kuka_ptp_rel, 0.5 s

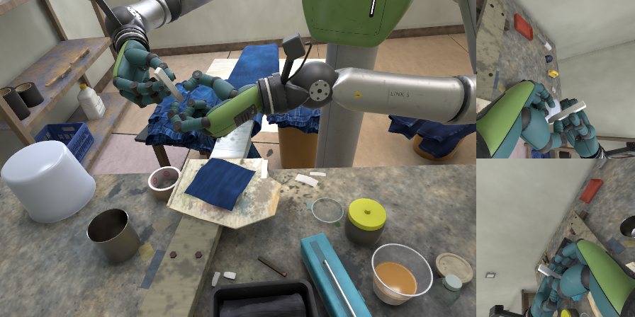R joints 65 50 -59 91 113 -33 69, 649 -114 1173, -1 100 -2, 92 0 -40, 7, tips 16 36 124, 24 59 125, 7 59 125, -10 43 56, -22 41 51. L joints 60 24 -63 92 46 -20 132, 640 -103 1147, 7 -98 17, -91 0 42, 14, tips 17 -26 106, 17 -68 108, 7 -43 74, -10 -41 65, -22 -40 59. Camera 928 239 1393, -57 -46 -68, -55 83 -11

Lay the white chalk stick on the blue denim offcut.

R: PTP_REL {A1 3.92, A2 1.13, A3 -4.07, A4 0.94, A5 -8.76, A6 -8.36, A7 -6.85}
R: GRIP(0.0)
L: PTP_REL {A1 10.64, A2 16.05, A3 -15.31, A4 3.90, A5 17.84, A6 13.20, A7 -4.86}
L: GRIP(14.1)
L: SET_ring({ring_x 0.0, ring_y 1.0, ring_z 0.5})
L: SET_little({little_x 1.0, little_y 1.1, little_z 1.1})
